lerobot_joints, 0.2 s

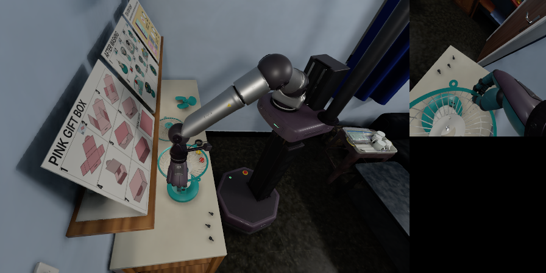R joints -27 62 -29 75 -120 -50 81, 615 143 244, -7 -28 -96, 32 90 -29, 0, tips 15 40 124, 24 51 125, 5 53 125, -10 42 56, -22 42 51. Torso joints 895. Base. Camera 730 540 957, -30 -62 -73, -93 37 8
{"j1.pos": -27.1, "j2.pos": 61.8, "j3.pos": -29.4, "j4.pos": 75.4, "j5.pos": -119.9, "j6.pos": -49.6, "j7.pos": 81.4, "grip.pos": 0, "thumb_x.pos": 14.9, "thumb_y.pos": 40.1, "thumb_z.pos": 124.0, "index_x.pos": 24.4, "index_y.pos": 51.4, "index_z.pos": 124.6, "middle_x.pos": 5.1, "middle_y.pos": 52.6, "middle_z.pos": 124.5, "ring_x.pos": -10.4, "ring_y.pos": 42.3, "ring_z.pos": 56.0, "little_x.pos": -21.9, "little_y.pos": 41.6, "little_z.pos": 51.1, "t1.pos": 895.1, "forward.pos": 0.0, "left.pos": 0.0, "turn_left.pos": 0.0}

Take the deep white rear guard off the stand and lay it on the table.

{"j1.pos": -26.8, "j2.pos": 58.5, "j3.pos": -30.1, "j4.pos": 79.3, "j5.pos": -120.8, "j6.pos": -50.8, "j7.pos": 78.8, "grip.pos": 1, "thumb_x.pos": 18.1, "thumb_y.pos": 64.3, "thumb_z.pos": 112.6, "index_x.pos": 21.1, "index_y.pos": 40.8, "index_z.pos": 119.8, "middle_x.pos": 5.5, "middle_y.pos": 42.3, "middle_z.pos": 119.2, "ring_x.pos": -10.6, "ring_y.pos": 42.6, "ring_z.pos": 55.7, "little_x.pos": -21.4, "little_y.pos": 41.5, "little_z.pos": 51.0, "t1.pos": 895.1, "forward.pos": -0.1, "left.pos": 0.2, "turn_left.pos": 0.0}
